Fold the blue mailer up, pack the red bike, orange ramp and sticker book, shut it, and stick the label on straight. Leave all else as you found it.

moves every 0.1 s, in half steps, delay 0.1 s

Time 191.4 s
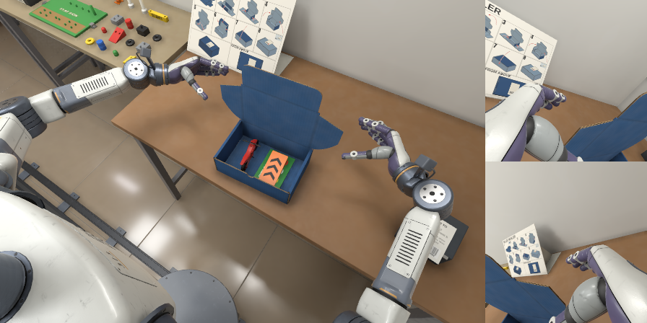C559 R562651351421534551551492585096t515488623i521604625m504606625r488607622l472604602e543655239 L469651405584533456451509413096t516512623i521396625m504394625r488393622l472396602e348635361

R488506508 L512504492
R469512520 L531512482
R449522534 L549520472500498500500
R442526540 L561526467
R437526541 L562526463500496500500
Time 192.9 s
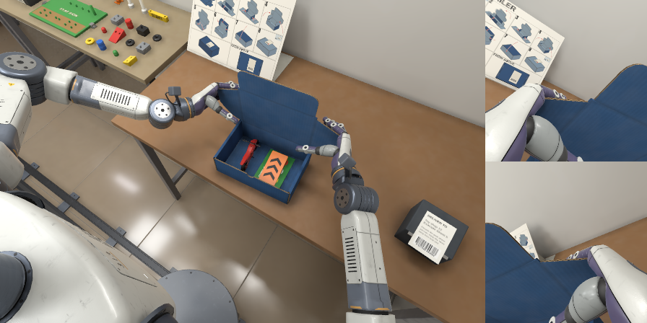C559 R538659360437534570572492569096t515488623i521604625m504606625r488607622l472604602e545653228 L487658389593532484481509402096t516512623i521396625m504394625r488393622l472396602e362613373

R473502502500530500500 L514506476500472500500i500496498
R470506504498538500500i500503499 L521504472500466500500i500495498
R468508505500542502500 L530504468500462500500i500494498l501500500
R465508510500544502500i500505498e341588552 L537504465500460500500i500494498e573572494
R467510517498544502500e356562556 L537504473500458500500e565610478
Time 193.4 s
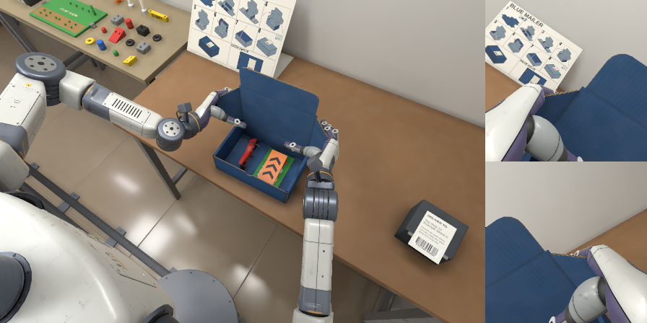C559 R532658360459532585588491546096t515488623i521607624m504606625r488607622l472604602e521675231 L489658384594532512509509401096t516512623i521394624m504394625r488393622l472396602e372616375

R466508523498546500500e359544562 L535502481498458500500e567618466
R470506524500544500500i500501500e367528562 L534500487498460498500e574598463
R474506523500538502500e387514556 L536500488500464498500i500504501e576578464
R483506519500528502500e427504543 L528502492500474500500i500505502e560556469
R489506512i501498501 L518502494500486500500i500506502
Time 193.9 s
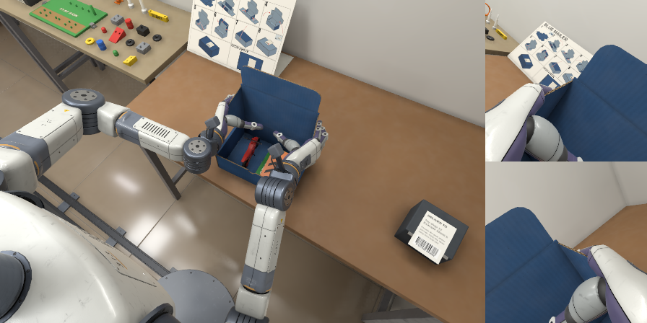C559 R527658365490532594599491514096t515488623i521610623m504606625r488607622l472604602e490684244 L496658382585532541540509409096t515513623i520389622m504394625r488393622l472396602e388638368

Ri501496502 Li501507503
Ri501494503 Li501509503
Ri501492503 Li501510504
Ri501491504 Li501511504
Ri501491504 Li501511504
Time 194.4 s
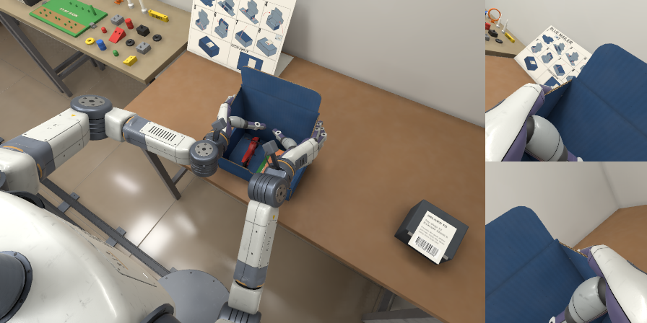C559 R527658365494532595599491509096t515488623i521611622m504606625r488607622l472604602e486685246 L497658382583532545545509411096t515513623i521389622m504394625r488393622l472396602e392641366

Ri501491504 Li501513504
Ri501490504 Li501513504
Li501513504
Ri502490504 Li501512504
Ri501489504 Li501512504
Ri501489504 Li501513504
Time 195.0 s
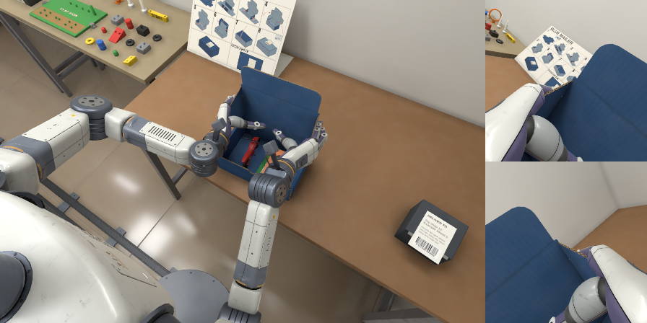C559 R527658365494532595599491509096t515488623i521608623m504606625r488607622l472604602e486685246 L496658383583532545545509411096t515512623i521392623m504394625r488393622l472396602e392641366

Ri501489504 Li501514504
Ri501488504 Li501515504
Li501516504
Ri501487504
Li500515504
Ri501487504
hold
hold
hold
Ri500487504
hold
Ri500486504
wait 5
Ri501486504
hold
hold
Li501515504
hold
hold
hold
R485514503505498495500i500486504e497504487 L509510490507504495500e499524487
R480524498512498491500e493506470 L504520482516506491500e491542477
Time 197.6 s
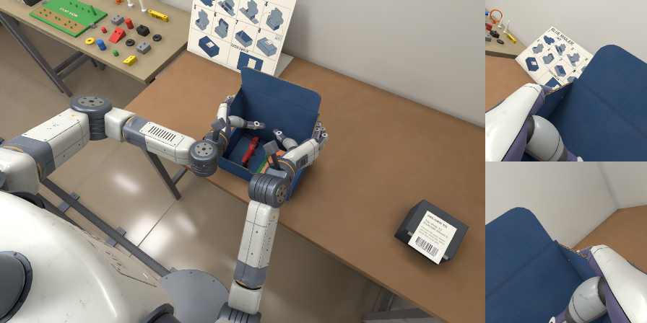C559 R528658365495532595599491508096t515488623i521606624m504606625r488607622l472604602e486685246 L496658383583532546545509411096t516512623i521394624m504394625r488393622l472396602e392641366

R474532488517496487500e490508453 L498528473521506490500l499500500e487546475
R471536483515494489500i500485504e489506448 L495530468518508492500
R471538481512492492500e496506446 L495532466514508493500
R472538479507492495500e505504450 L494532464510510494500i498515503
R474538478502492498500e517502451 L494534464503510497500
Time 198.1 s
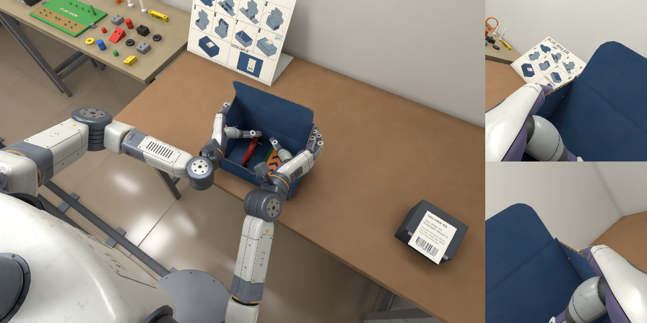C559 R524662360496519598598481507096t515488623i524608623m504606625r488607622l472604602e484686236 L493662378585520548545519413096t516512623i524394624m504394625r488393622l472397603e389648362

R474538480497490503500i497482505 L493532466496512501500i496515504
R476538480492490506500i496481505 L493532466491512502500i495516504
R474538478490490508500 L492534463489510504500i495517504
R473536475490492510500i495479505m500497500 L490536461487510503500i494518505
R474538478489492512500 L494536462485510503500m499506502
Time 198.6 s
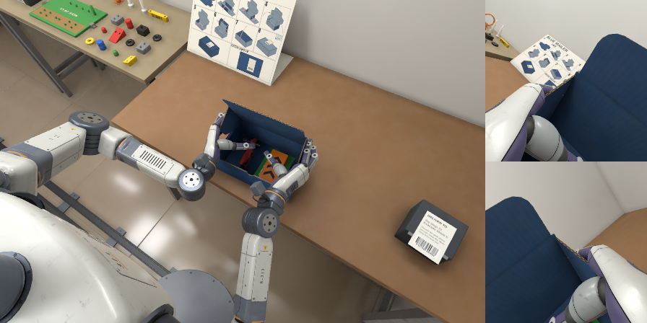C559 R520667353491519598597480512096t515488623i524609623m504608625r488607622l472604602e487686225 L489666371588519544541519411096t516513623i525390622m505390624r488393622l472397603e385651361

R482532490i494477506 L500528471i493520505
R490524500494494507500i495476506m499496501 L507518485492508500500m499508502
R504514509498484508500 L508510502495516497500m500509502
R515510507500474508500i498478505m500496501 L501508513493526494500e457472517
R531506497496464507500 L489508522492536490500i498516504m500509502e431456523
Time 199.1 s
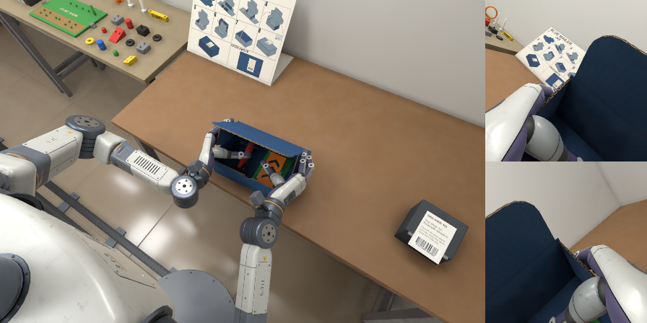C559 R518670348487521597598485516096t515488623i519606624m503606625r488607622l472604602e490685219 L486670367589522540537515408096t515513623i519392623m503391625r488393622l472397603e381652360

R544500479493460503500i499482504m501500500 L477510528491540488500
R560490462486460497500i500486503m500502500 L464518533491542486500i499511503m501505501
R569476450482466490500i500494501e683364435 L455524535491538484500
R575456451480474479500i501508499e663346449 L463530537495530485500m500496499
R573446459480478473500i502516497 L481534541497520487500i502492498m500495499
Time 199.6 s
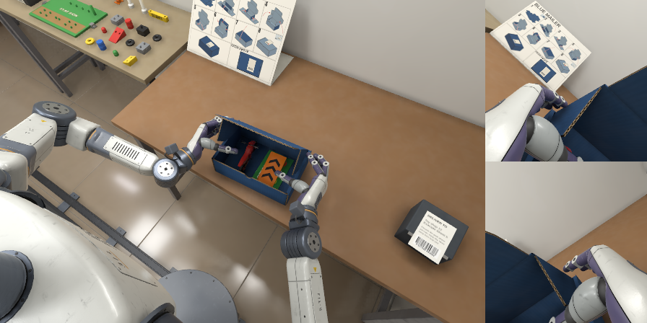C559 R528668342460527588589487544093t515488623i519587629m504606626r488607622l472604602e527667207 L480672373598513512511507401094t516513623i518408627m504399626r488393622l472397603e363642363

R565442478480480469500i502517496 L499532539496512491500i502488497m500495499l500499499
R553440494483482467500i501513497 L508528537497506493500i502488497
R541438507485482466500 L507530524498504498500i501493498
R532440513485482468500e550396524 L502530511
R527442518487482468500e537416527 L500522502
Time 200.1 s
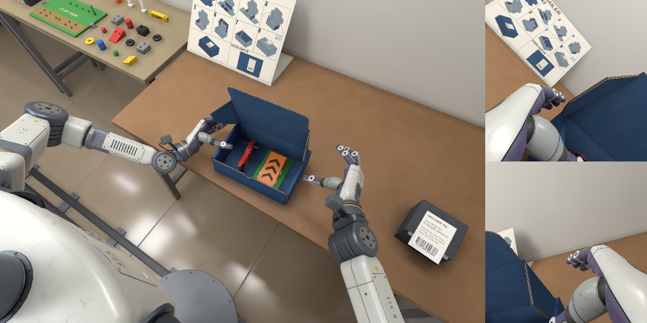C559 R542655336456550575575474561096t515488623i521604625m504606626r488607622l472604602e552633204 L478679381600506501501505400096t516513623i521395624m504394625r488393622l473399604e360642363

R521450517490484473500e526432522 Lt498500500
R512470511493490484500e515456516 Lt494499500
R507488506 Lt493499500
Lt491499500
Lt491499500
